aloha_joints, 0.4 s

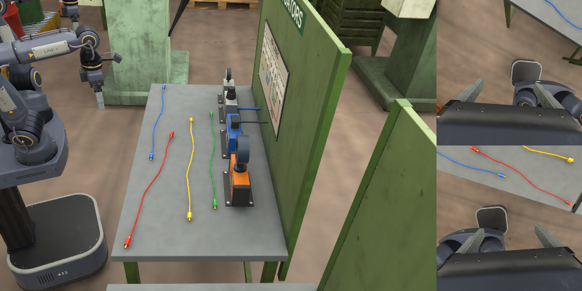R joints 17 -7 21 91 -18 97 1, 330 -299 358, 0 0 -100, 0 -100 0, 110. L joints 70 -17 59 84 -5 101 -14, 326 298 394, 0 0 -100, 0 -100 0, 110. Torso joints 493. Base. Camera 254 -1476 1027, 34 71 -62, 92 -40 5
[1.229, -0.294, 1.022, 1.461, -0.094, 1.758, -0.238, 1.00, 0.301, -0.126, 0.358, 1.581, -0.307, 1.692, 0.020, 1.00, 0.493, 0.000, 0.000, 0.000]

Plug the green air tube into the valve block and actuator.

[1.230, -0.291, 1.026, 1.462, -0.096, 1.757, -0.236, 1.00, 0.300, -0.124, 0.359, 1.579, -0.308, 1.694, 0.021, 1.00, 0.493, 0.007, 0.002, -0.009]
